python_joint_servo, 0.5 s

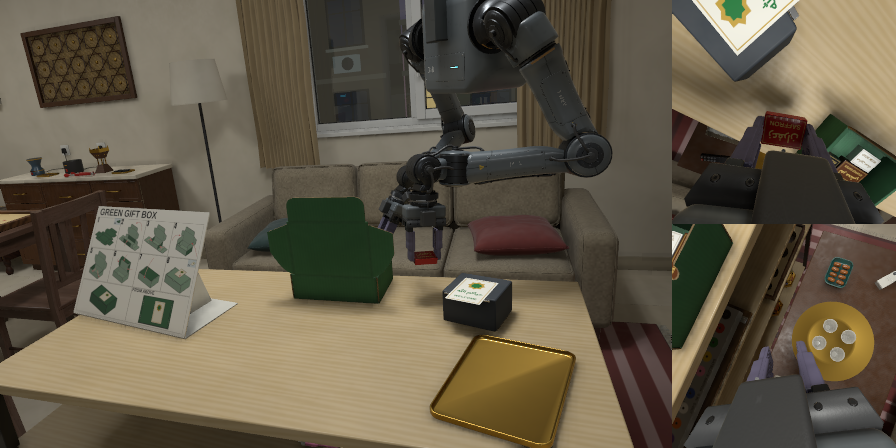R joints -31 10 -41 111 46 -44 -4, 266 -102 52, 51 -1 -86, -2 -100 0, 36. L joints -25 19 -20 124 22 -92 85, 279 233 112, 9 9 -99, 98 -17 7, 54. Torso joints 587. Base. Camera 745 1258 545, -23 -93 -29, -96 27 -10
right.servo_j([-0.534, 0.176, -0.717, 1.930, 0.807, -0.773, -0.078])
right.gripper.move(0.036)
left.servo_j([-0.438, 0.334, -0.352, 2.166, 0.383, -1.600, 1.486])
left.gripper.move(0.054)
torso.move(0.587)
base.move(0.000, 0.000, 0.000)

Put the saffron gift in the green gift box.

right.servo_j([-0.535, 0.177, -0.716, 1.931, 0.806, -0.773, -0.077])
left.servo_j([-0.030, 0.271, -0.610, 1.887, 0.230, -1.702, 1.481])
left.gripper.move(0.051)
